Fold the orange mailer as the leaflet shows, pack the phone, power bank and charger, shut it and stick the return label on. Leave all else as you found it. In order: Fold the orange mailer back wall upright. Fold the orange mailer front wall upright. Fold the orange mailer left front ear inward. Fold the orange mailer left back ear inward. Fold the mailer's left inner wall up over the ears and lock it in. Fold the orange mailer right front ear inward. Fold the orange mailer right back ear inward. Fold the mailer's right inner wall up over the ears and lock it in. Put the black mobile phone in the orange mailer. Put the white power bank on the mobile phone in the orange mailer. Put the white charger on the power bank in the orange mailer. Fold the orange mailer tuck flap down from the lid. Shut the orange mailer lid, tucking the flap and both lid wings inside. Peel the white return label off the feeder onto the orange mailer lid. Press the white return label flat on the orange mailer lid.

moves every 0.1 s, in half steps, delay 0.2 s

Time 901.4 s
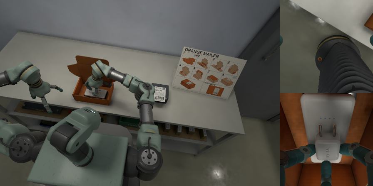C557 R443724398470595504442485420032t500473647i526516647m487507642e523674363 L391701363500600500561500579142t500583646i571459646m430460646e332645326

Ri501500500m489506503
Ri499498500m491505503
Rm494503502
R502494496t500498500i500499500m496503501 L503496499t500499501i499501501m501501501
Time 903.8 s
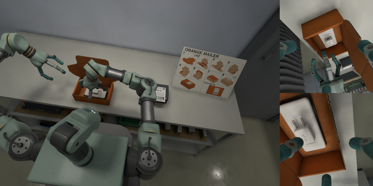C557 R442709386475597509421485441084t500449647i543525647m457525647e525665365 L400683402560580499497503600106t500563647i552470647m448470647e338647338

R502500472499518497500t500494500i505503500m495503500 L512474554479478473500t500497500i496502500m503502500
R502504472499518497500 L514474555478480472500t500498500i496502500m504502500
R502514472499518497500t500495500i505503500m495503500 L514474555478480472500t500497500i496502500m504502500
R501530474498518499500 L517474554477482474500t500497500i496502500m504502500
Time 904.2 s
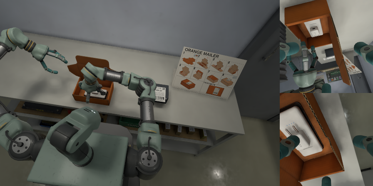C557 R442709381478597510414486451097t500443647i549528647m451528647e523665365 L402678412572569499484517597096t500557647i548472647m452472647e343647344

R500554480498512499500 L523480550477482474500t500497500i496502500m504502500
R500572487 L535486545478484477500t500497500i497502500
R501566487 L551504528484488482500t500496500
R500548485 L564518510492494490500t500495500
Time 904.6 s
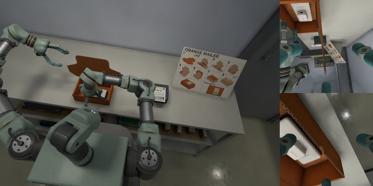C557 R442714377481597511409487461107t500439647i553531647m447531647e523669364 L405674422583556499478534591088t500554647i544474647m456475647e350649352

R500522487 L571530493i494504499m506504499
L572532487t500498500i499500500m501500500
R502498496 L562528485
L550524488
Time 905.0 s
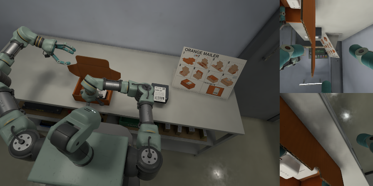C557 R442724375481598511409487461107t500438647i553531647m447531647e523676363 L415677426587549499477543587080t500549647i541476647m459476647e354653356

L530512492
Li501500500m499500500
hold
hold
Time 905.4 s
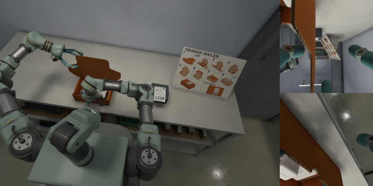C557 R442725375481598511409487461107t500438647i553531647m447531647e523676363 L424682424587549499477543587080t500548647i541476647m459476647e354656356

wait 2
L503496493512506499500t500499500i499500500m501500500
L503494488524512496500
L503492484538520493500t500495499i494504499m506504499
L503492479548524491500t500497500i497502500m503502500
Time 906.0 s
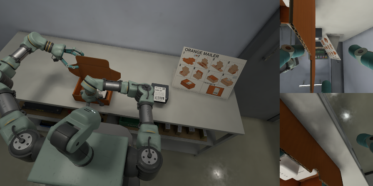C557 R442725375481598511409487461107t500438647i553531647m447531647e523676363 L425681424587549500477542588080t500548647i541476647m459476647e354656356

L505492480555528490500t500495499i494504499m506504499
L506492478558528489500t500490499i489507498m512506498
L506494478557528491500t500489498i487508497m513507497e493514492
L504494478559528492500t500501501i500501501m500499501e493514492
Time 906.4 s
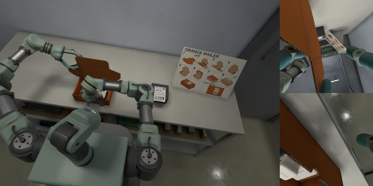C557 R442724375481598511409487461107t500438647i553531647m447531647e523676363 L425680422590544500491517598071t500544646i537478646m462479646e351659354

Re496508498 L505500480557528495500i503500501m494494502e497510497
L507508481555530499500t500504501i502502501m495492502
L508520484552528506500i500505500
L509528486550526510500t500496500i500508500m503496500
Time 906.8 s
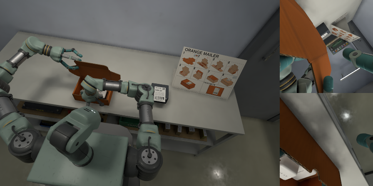C557 R442724375481598511409487461108t500438647i553531647m446531647e523676363 L426680418592540499509483598063t500540646i534475647m466485646e349661352

Rt500500499m501500500 L507532490540518514500t500497500i500508500m508500499
L504530495529510513500t500490498i492512497m518505496
L503528497521502516500t500483495i483518493m529509492
Rm502500500 L503526499517498516500t500481494i482518491m532508490
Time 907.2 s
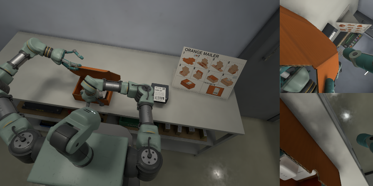C557 R442724375481598511409487461108t500438647i553531647m446531647e523677363 L426683415589545497524458587062t500538646i528476646m461485646e349662351

L503522497517498516500t500483494i482518491m531504490
R501498498 L503518497515498516500t500509505i511498505m495487506
L503516499510498511500i519494508m489480509
Li524492508m486476510
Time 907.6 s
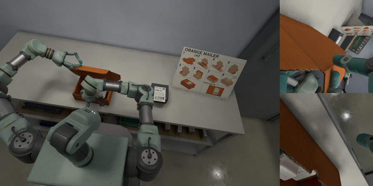C557 R442724375481598511409487461108t500438646i553531647m446531647e523677363 L427686415586552501528451582021t500518640i511487640m479505639e348661350

Rm502500500 Lt500505501i522497505m489475508
Li520502503m492474506
Li518506503m494474505
R502498496500500500500m505501501 Li515509502m497475504
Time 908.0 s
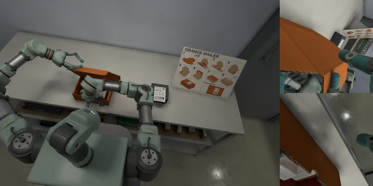C557 R442725375481598511409487461108t500438646i553531647m446530646e523677363 L426687415584555504529449581048t500531647i521475646m469499644e347661349

L503510499i515512501m498475503
Li514514501m499475503
Rm507500500 Li514516500m500474502
Rm508500500 Li513518500m501474502
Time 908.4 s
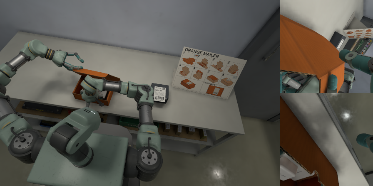C557 R442725375481598511409487462109t500438646i553531647m443531646e523677363 L426687415584554504529450581055t500532647i526471648m466493647e347661349

Li512520499m502475501
Rm509500501 Li512522499m503474501
Rm509500501 Li511524498m504473500
Rm511500501 Li510525498m505473500
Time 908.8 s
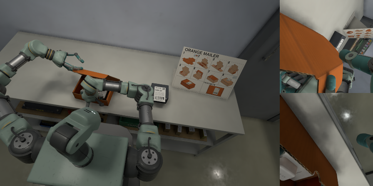C557 R442725375481598511408487462109t500438646i553531647m443531646e523677363 L426687415584554504529450582056t500532647i527471647m466490647e347661349

Li509527497m506472499
R502494496m512500501 Li508528497m507471499
R501480498500502500500m513499501 Li507529496m508471499
R499460502500504500500m514499501 Li506530496m509471499
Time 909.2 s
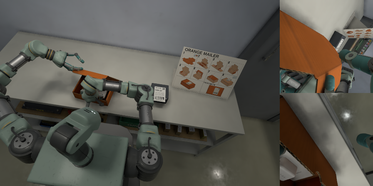C557 R442725375481598512408487462110t500438646i553531647m443532646e522677363 L427687415584554503528451582055t500532647i529472647m467488647e347661349

R497426505500508500500 Li503531494m509470498
R502400510502506501500t500499500i501501499m513502500 Li501532493m509472498
R525388512502496501500 Li497532492m508476498
R558388518504482502500t500497501i503501500m494502500 Li492529491m506476498
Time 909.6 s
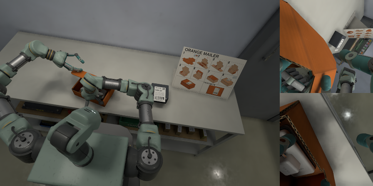C557 R442719377482598512407487465107t500438646i553531647m446529647e522673364 L427688415584554503529451582057t500532647i536478648m471481646e347661349

R591382527506464501500i502501500m489501500 Li489528490m504476499
R610378539510450502500t500498500i502501500m489501500 Li487527490m505473499
R612386549512436503500t500498500i502501500m493501500 Li485520491m503476498
R603404558514428504500t500497500m492500499 Li482513493m503481498
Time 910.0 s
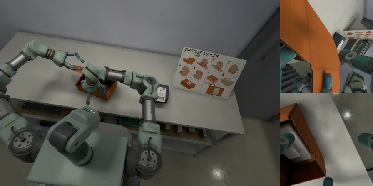C557 R449701380481597512410487458110t500436647i556532647m450532647e528660365 L426688416583555504528451583054t500532647i541492646m475480647e347661349

R586424562514422504500t500497500i503502500m493500499 Li483508495m503491499
R569442565518420504500t500496500i503502500m496501500 Li486502497m504500499
R551460565520420505500t500497500m498501500 Li490498499m505505500
R539472564522420506500t500497500i503502500m498502500 Li493496500m505508499
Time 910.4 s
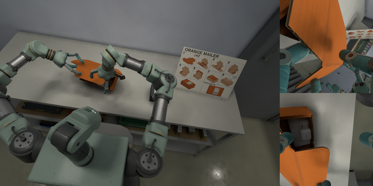C557 R467684389474596510435490424118t500433647i558533647m442534647e546647362 L427689415583555504530450581058t500532647i531507641m474460646e347661349

R526482563522422504500i502501500 Li497494501m505509499
R517488563524422505500t500498500i503501500m498502500 Li500493502m504508499
R505492560526422505500 Li502492503m504507499
R501498555527424508500t500498500i502501500m498501500 L501498498501500503500t500502500i505491503m501505499
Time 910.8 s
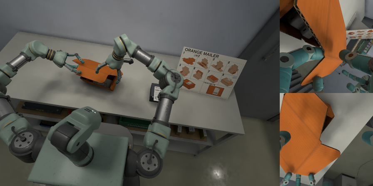C557 R474678401467594507478500402125t500429647i561535647m439535647e550643360 L427688415583556504530449581047t500532647i523502642m476469646e347661349

R496510547525434507500 L501498498497496512500i505487503m499504500
R497524536522446506500t500500499i500501500m500499500 L501498498493494521500t500503500i506488502m496502500
R500546520514468502500t500501500i499500500m501499500 L499496497491490529500t500503500i505491501m493503501
R501558507507486499500t500506500i496498500m504498500e496546505 L497496501489488534500t500504500i505495501m491502501
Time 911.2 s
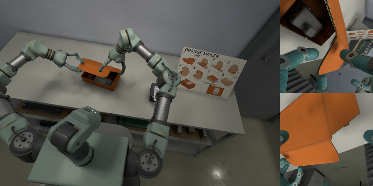C557 R474678411460592504523514404130t500427647i564536647m437537647e546642361 L426689416582557505530450581047t500534647i527491645m477478646e347660349

R503552497503504493500m504498500 L497496501490484537500t500505500i505497501m492501501
R503534493502512490500t500501500i499500500m501500500 L497496503490484537500t500505499i504497500m494499500
R503512493502512490500t500506501i490494502m510494502 L495496502492486532500t500505500i504497500m495498500
Rt500501500i498499500m501499500 L495496502492488527500t500505500i504498500m495498500
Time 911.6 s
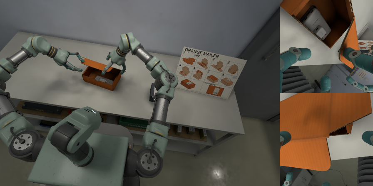C557 R474687414460592504536520409123t500431647i560535647m440535647e545648362 L425689416569572506533461586059t500539647i532481647m469481647e349654352

Rt500505501i491495501m509495501 L496498500493490521500t500505500i504498500m495498500
R501498498t500512501i483490500m517490500 L497498503494492517500t500506500i505497500m495497500
Rt500498499i503502499m497502499 L497500503494494513500t500506500m496498500
Rt500494499 L497498503495496511500t500506500i505497500m495497500
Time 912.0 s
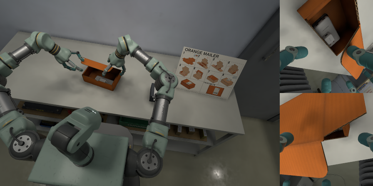C557 R474689414464593507532519407113t500434647i555532648m445532648e546648362 L424689417555583507532471590072t500546647i537479647m463479647e352648354

L497500503496496509500t500505500i504498500
L497498503496496509500t500506500i505497500m495497500
L497498503496496509500
Ri501500500 L497498503496498509500t500505500i505497500m495497500
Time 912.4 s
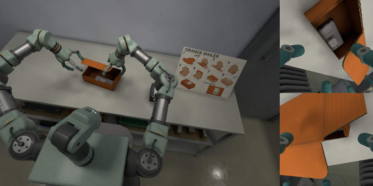C557 R474689414464593507532519407115t500433647i556533647m443533647e545648362 L423689418549587506531476592085t500554646i542476647m458475647e354646356

L499498502496498509500
L499498502497498507500t500504500i505497500m495497500
L499498502497498507500
L497498503497498507500i505497500m495497500
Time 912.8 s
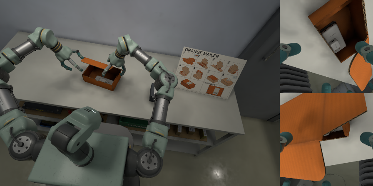C557 R474689414464593507532519407118t500433647i558534647m442534647e545648362 L421689419545589505530480593097t500560646i547473647m453473647e356644357

L498498504497500507500t500499500
L498498504497502507500t500501500i504498500m496498500
Rt500501500 L500498504497502507500t500502500i503498499m497498499
L500498504497504505500t500504500i504498499m496498499
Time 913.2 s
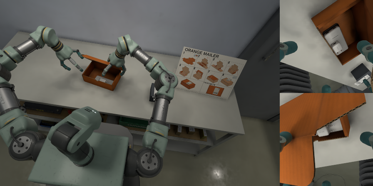C557 R474689414464593507532519407119t500432647i558534647m442534647e545648362 L421690420541591503530483594106t500562646i552470647m448470647e358643358

L500498504496506505500t500504500i504498500m496498500
L499498506497508503500
Rt500501500 L501498507497508503500t500504500i504498500m496498500
L503500508498508504500
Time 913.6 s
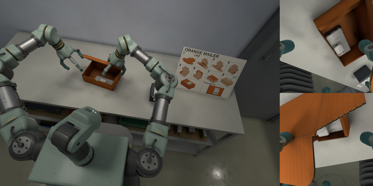C557 R474689414464593507532519407119t500432647i558534647m442534647e545648362 L420690421538593500533486593114t500565646i556467646m444467646e361642360

L504500506497510505500t500505500i504497500m496497500
L506498507498512504500t500503500i503498500m498498500
L509498509498520504500t500504500i504498500m496498500
L513496510501528503500
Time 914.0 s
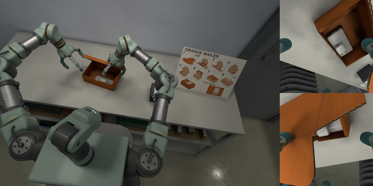C557 R474689414464593507532519407119t500432646i558534647m442534647e545648362 L420691422536593497538489592123t500570647i560465647m440465646e365641362

Rt500502500 L517496510501534503500t500502500
L520496509504532502500
L516496503502522501500
Lt500501500
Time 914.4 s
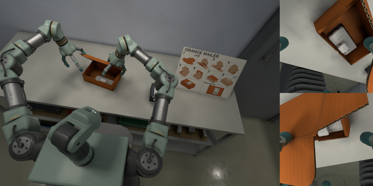C557 R474689414464593507531519407119t500432646i558534647m442534647e545648362 L421691425533594491551490585132t500573647i564463647m436463646e371639366

hold
Rt500500501
hold
R502494496 L499496497
R504484495 L488496497
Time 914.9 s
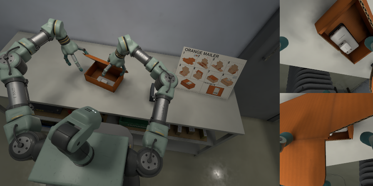C557 R474689414464593507531519407118t500433647i558534647m442534647e546648362 L423691425532594489559490580133t500575647i564463647m436463646e374639368

R504470495 L475496497
R504454495t500500499 L460498497500498500500
R504446495 L459500494498492499500i501499500m499499500
R505444494 L479506488494478499500
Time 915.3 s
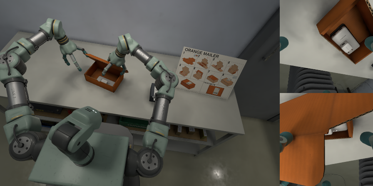C557 R474686414464593507531519407118t500433647i558534647m442534647e546647362 L420690425532594489559490580133t500575647i564463647m436463646e373639367

R510446492 L509512480488464497500t500502500i502499500m498499500
R526456486500502500500 L541518473480446495500
R548474476501504498500t500501500i499499500m502499500 L559522468476434495500t500503500i502499500m498499500
R571510460503508493500m501500500 L568524463469426495500e491530500
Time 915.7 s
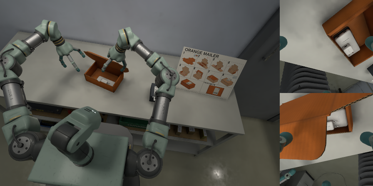C557 R475677413464593507532519407118t500433646i558534647m442534647e545641361 L418692424535593489547493588136t500576647i566462646m434462646e369640365

R583548450503512488500i499500500m501499500 L570526462469424495500t500503500i502498500m498498500e493526501
R574594450506516483500t500505501i494497501m506497501 L569526461466424493500e492530498
R553628456508518482500t500502500i498499500m502499500 L569526461466426493500t500503500i502499500m498499500
R530652472509520480500t500505501i493496501m507496501 L566526462464428492500
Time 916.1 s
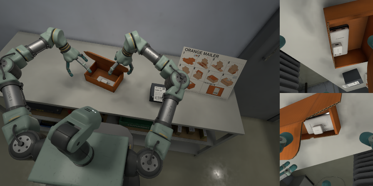C557 R487680407469595511527520406116t500434646i557533647m443533647e556640357 L429697418542590490505509600142t500580646i569460646m431460646e366645364

R519656487511522481500t500501500i500500499m499500500 L562524467464432492500i502499500m498499500
R516650499511522481500t500502500i496497500m505497500e493584506 L550518472469446495500e505522504
R517632506511518481500t500499499i502501499m497501499 L535512481478462496500e506520505
R515598507509514486500t500499500 L519504487
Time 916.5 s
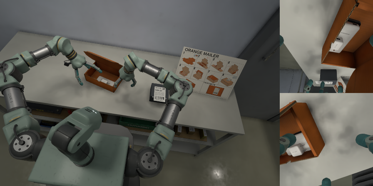C557 R493706403482597519518523404106t500438647i553530647m447530647e564653355 L441702412550586491465530589142t500582646i571459646m429459646e365650364

R513564506507510490500i503502500 L508500493496492498500
R508530502t500499500 L502498496500498500500
R503510499
hold
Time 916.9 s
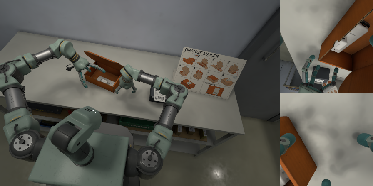C557 R496724405492596525512526404109t500437647i554531647m445531646e562663355 L444703410552585491455536581142t500582646i571459646m428459646e365653364

hold
hold
R499506511 L504510500500502500500
R498514523 L507526503501504498500
R495524535 L512544508502506496500
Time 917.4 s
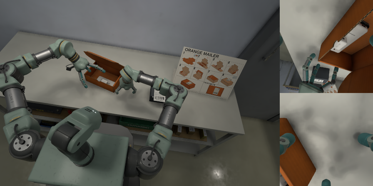C557 R496724405493596526511526404110t500437646i555532647m445531646e562664356 L444703411552585491454536581142t500582646i571459646m428459646e365653364

R493524539 L513554510502508496500
R488518530 L515556511502508496500
R487508518 L514556509
R490500507 L513550506501504498500
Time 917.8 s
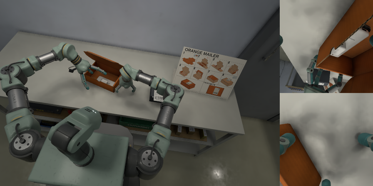C557 R495728411493597525511526404110t500437646i555532647m445531646e559666357 L446711412553584490458537583142t500582646i571459646m428459646e367657365

L510546502
L509542500
L507538499
L510532498
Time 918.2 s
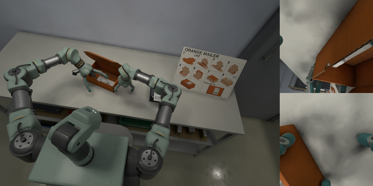C557 R493729413493596525511526404110t500437646i555532647m445531646e556667358 L448720414554583488461537584142t500582646i571459646m428459646e370662367

L513522495
L517512492
L520504490
R501498498 L521502488
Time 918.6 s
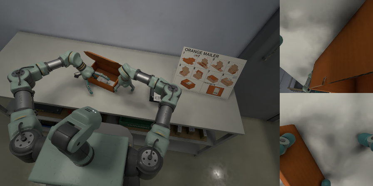C557 R493729413493596526511526404110t500437646i555532647m445531646e556667358 L449726414554583488461537584142t500582646i571459646m428459646e371666367

L521502488
hold
Lt500495502
Lt500494503
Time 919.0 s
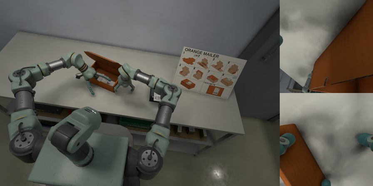C557 R493729413493596526511526404110t500437646i555532647m445531646e556667358 L452726413554584490460536584142t500586645i571459646m428459646e372666368

Lt500493503
Lt500492503
Lt500491503
hold
Rm500500501 Lt500491504
Lt500490504
L508500493
L511498496495506496500t500490504
L513498500496508494500
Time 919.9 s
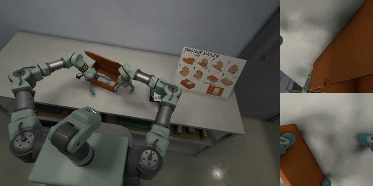C557 R493729413493596526511526404110t500437646i555532647m445532647e556667358 L452726413553584491459535584142t500584646i571459646m428459646e372666368

L513498506494512493500t500490503
L513498510495514491500t500490503
Rm499499500 L513498515495516491500
Rm499499499 L513496515494518489500
